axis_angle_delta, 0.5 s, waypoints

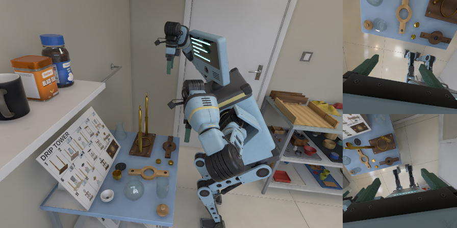R 433 -26 462, 0 0 -100, 0 -100 0, 110. L 299 320 282, 0 -1 -100, 0 -100 1, 110. Base. Camera 325 1031 754, 7 -87 -48, -99 -11 7

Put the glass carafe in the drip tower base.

right position: -0.2 0.1 0.1; rotation: 0.07 -0.98 0.20 0.1
left position: -0.2 0.1 0.0; rotation: -0.12 -0.99 -0.04 0.1
base: 4.5 0.1 1.1
